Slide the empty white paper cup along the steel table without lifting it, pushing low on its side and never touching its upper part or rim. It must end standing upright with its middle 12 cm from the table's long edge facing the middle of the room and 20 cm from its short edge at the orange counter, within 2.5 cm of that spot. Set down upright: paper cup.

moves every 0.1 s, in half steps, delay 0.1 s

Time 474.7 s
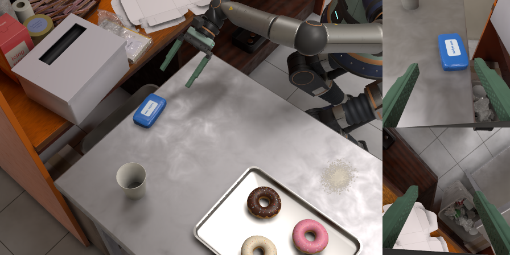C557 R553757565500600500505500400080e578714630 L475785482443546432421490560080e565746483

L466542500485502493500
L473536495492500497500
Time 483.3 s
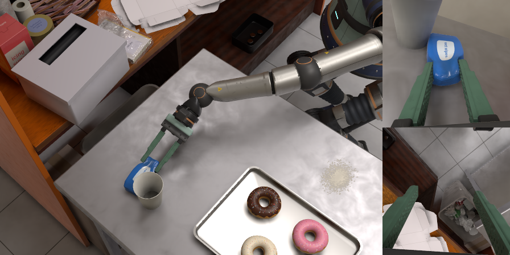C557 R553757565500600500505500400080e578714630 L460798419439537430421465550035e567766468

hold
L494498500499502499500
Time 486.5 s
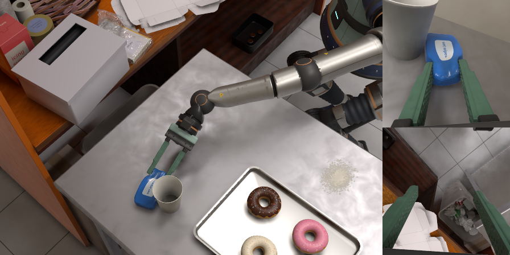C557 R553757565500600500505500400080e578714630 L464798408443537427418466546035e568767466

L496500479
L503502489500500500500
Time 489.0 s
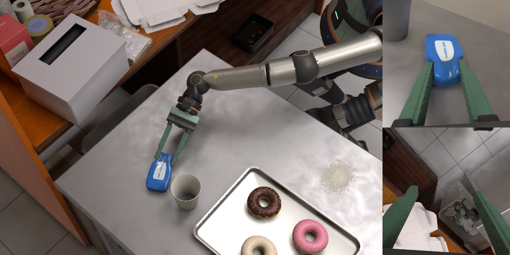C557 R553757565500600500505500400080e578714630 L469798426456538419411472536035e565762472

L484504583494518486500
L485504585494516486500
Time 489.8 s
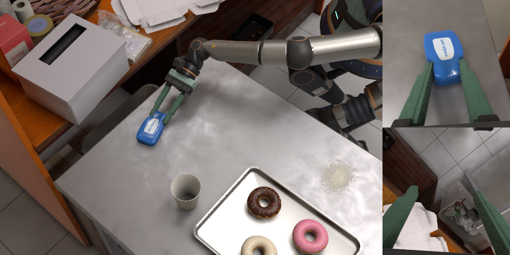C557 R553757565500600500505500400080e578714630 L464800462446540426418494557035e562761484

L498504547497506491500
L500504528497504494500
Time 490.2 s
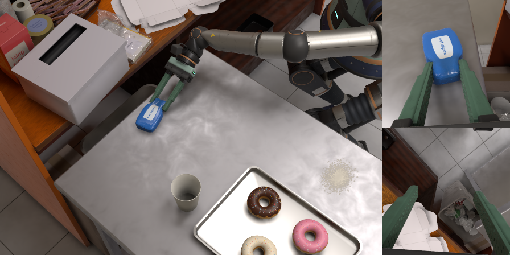C557 R553757565500600500505500400080e578714630 L464800470445541427420500560035e561761488

hold
L500502500500500500540
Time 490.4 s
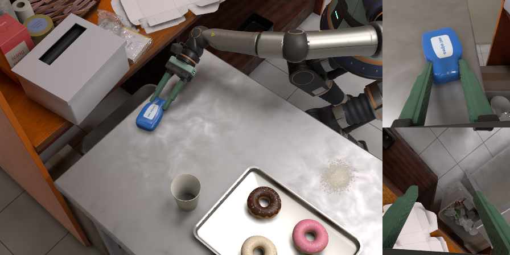C557 R553757565500600500505500400080e578714630 L464800470445540427420500560035e561761488

L500502500500500500540
L500500500500500500540
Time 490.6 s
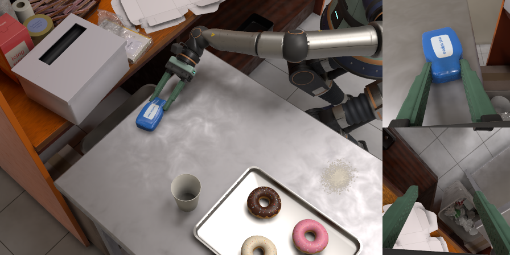C557 R553757565500600500505500400080e578714630 L464801470445540427420500560047e561761488

L499500501500500500533
hold
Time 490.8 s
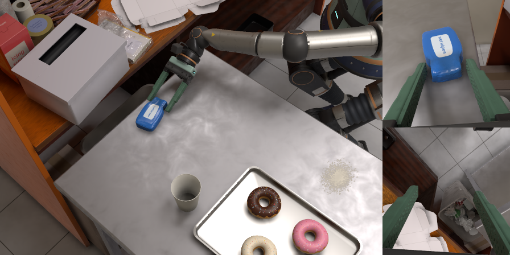C557 R553757565500600500505500400080e578714630 L464801471445540427420500560065e561761488

hold
hold
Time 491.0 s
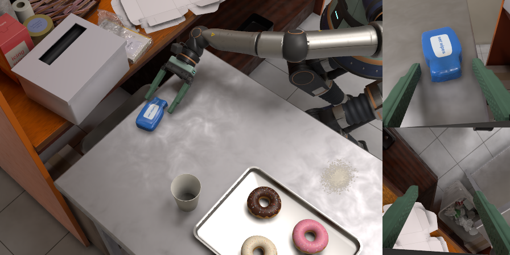C557 R553757565500600500505500400080e578714630 L464801471445540427420500560080e561761488

hold
L501498501e503488503
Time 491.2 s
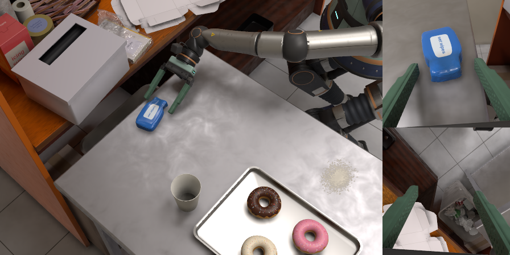C557 R553757565500600500505500400080e578714630 L464801471445540427420500560080e561761488

L507488510e504480499
L514472520500502500500
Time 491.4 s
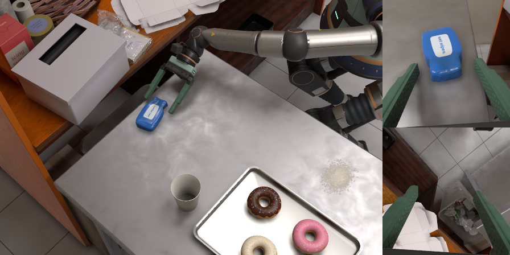C557 R553757565500600500505500400080e578714630 L465800472445540427420500561080e561759488

L521446519497506503500
L525422509494512506500
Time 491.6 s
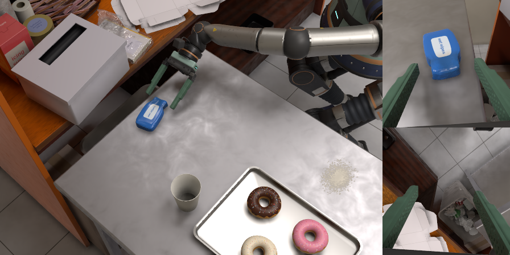C557 R553757565500600500505500400080e578714630 L466797474444540428421500561080e562757487

L530416485494518508500
L533424459493520507500
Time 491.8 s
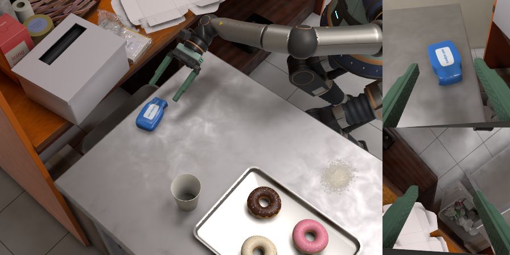C557 R553757565500600500505500400080e578714630 L470785473437536431426499567080e566747477

L533436440493518507500e552462404
L533444434493514507500e556478409
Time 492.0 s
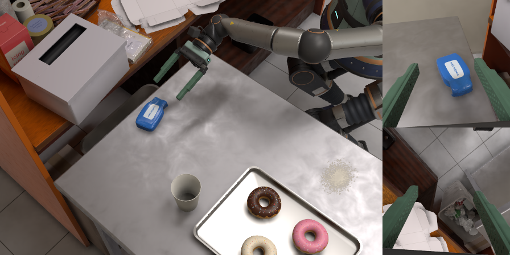C557 R553757565500600500505500400080e578714630 L473780469433533434430500571080e569744472

L536452425494512506500e563482413
L536460425494512506500
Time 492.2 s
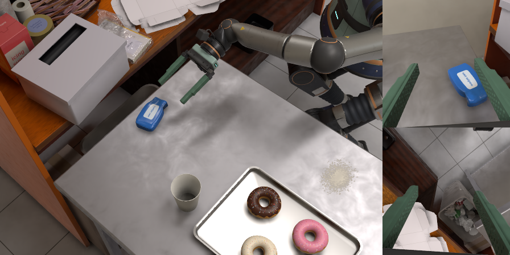C557 R553757565500600500505500400080e578714630 L478773459428529437435500576080e578740457

L532472432496508504500e556504431
L525482448497506503500e544516445
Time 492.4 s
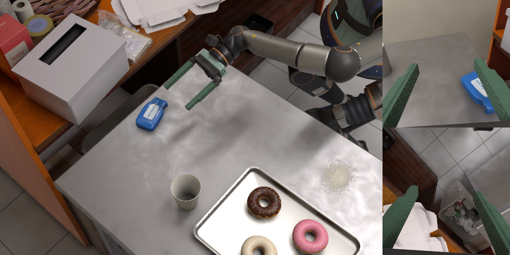C557 R553757565500600500505500400080e578714630 L481770453425527439437500578080e582740453

L513490470e524514471
hold
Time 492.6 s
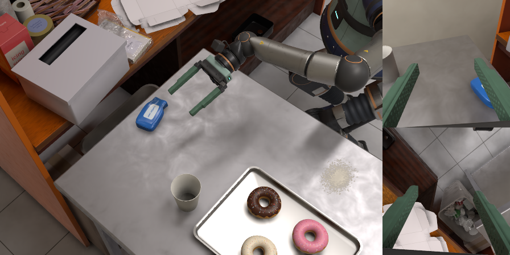C557 R553757565500600500505500400080e578714630 L483769448424526441439500579080e588742445

hold
hold
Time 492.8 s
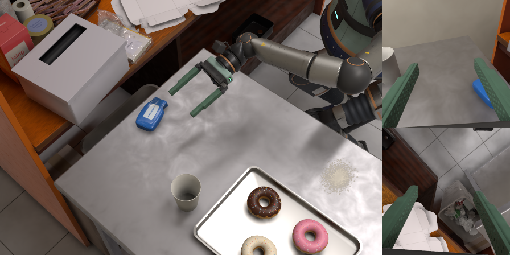C557 R553757565500600500505500400080e578714630 L483768448424526441439500579080e588742445

hold
L497498500500500503500
L492490500501504507500
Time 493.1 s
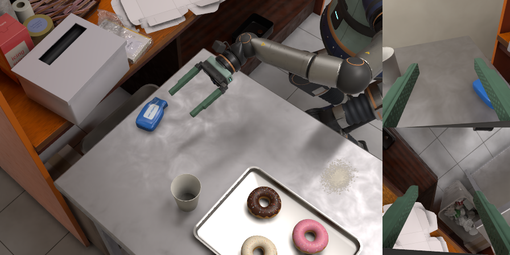C557 R553757565500600500505500400080e578714629 L483768448424526441438500579080e588742445

L484476501503506514500
L479462501504510521500
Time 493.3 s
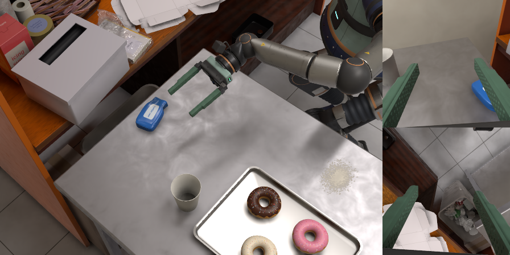C557 R553757565500600500505500400080e578714629 L482767448422524442440497580080e588742445

L472452503507514527500
L469440503507518533500
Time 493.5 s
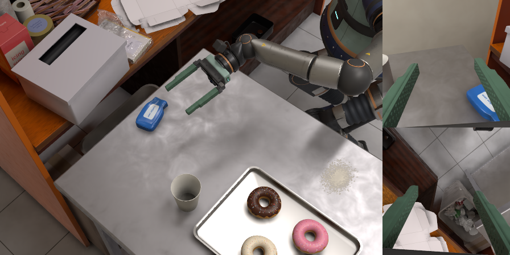C557 R553757565500600500505500400080e578714630 L479762448418518446444490582080e589743444

L470428507508524537500e514504486
L473422510507528538500e520502483
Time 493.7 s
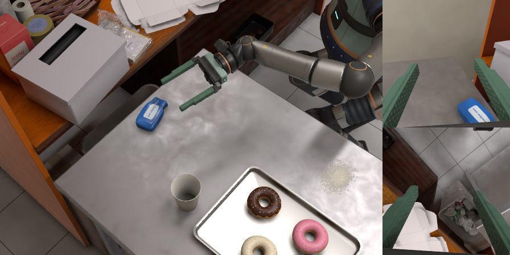C557 R553757565500600500505500400080e578714630 L476755449412508453452481586080e591744442

L477418514504532538500e519510482
L484420515504536535500e520514480
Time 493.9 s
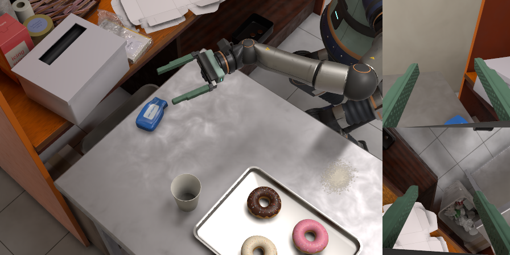C557 R553757565500600500505500400080e578714630 L474749450408499460461474589080e592744441

L493424518503538531500e524514479
L503432520498540524500e524514479
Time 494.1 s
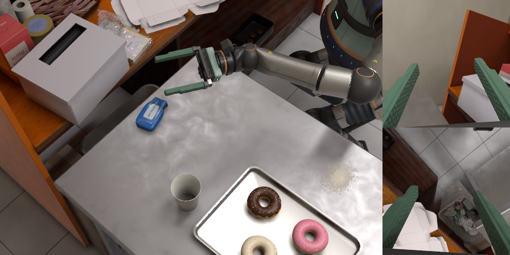C557 R553757565500600500505500400080e578714630 L471738452404484476482468593080e595746438

L508452517494540517500e529516478
L514472511491538508500e529520478
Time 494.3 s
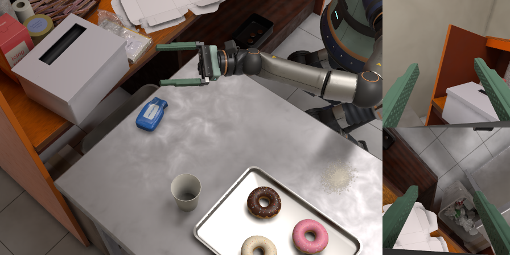C557 R553757565500600500505500400080e578714630 L472731454403476490498468595080e598747436

L517494506490536496500e527520479
L518516493489530486500e528518480
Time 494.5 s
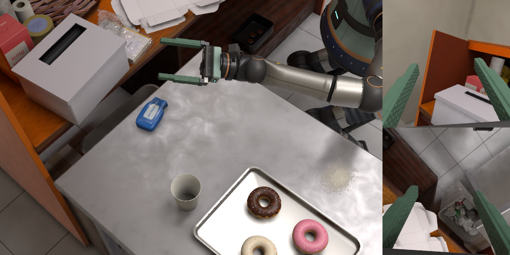C557 R553757565500600500505500400080e578714630 L473729455403475505512471595080e601749434

L520536478487522479500e530516482
L522556459488514470500e528514483
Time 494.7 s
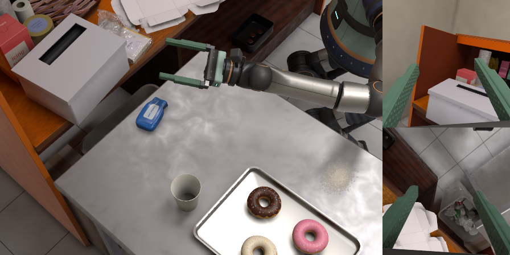C557 R553757565500600500505500400080e578714630 L475731454403481515520475595080e604751432

L523568441488504465500e530514485
L528576422490494462500e528512486
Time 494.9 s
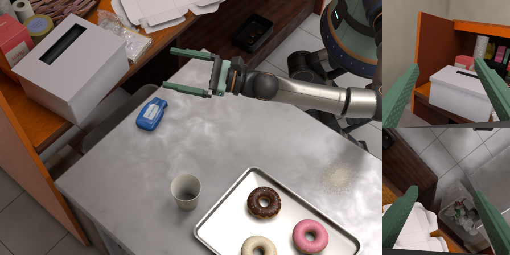C557 R553757565500600500505500400080e578714630 L478738449402494520521477595080e608753430

L532582407493486459500e527512488
L538582396495480458500e526514489
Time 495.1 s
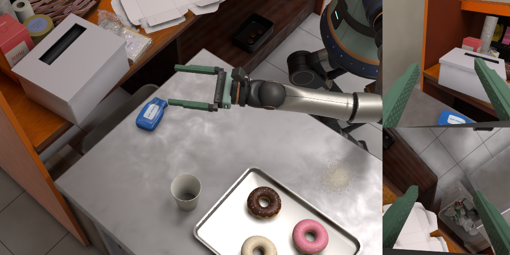C557 R553757565500600500505500400080e578714630 L481746440402508517514477596080e611754429

L543576390496474459500e524514490
L549568390498470463500e523510492
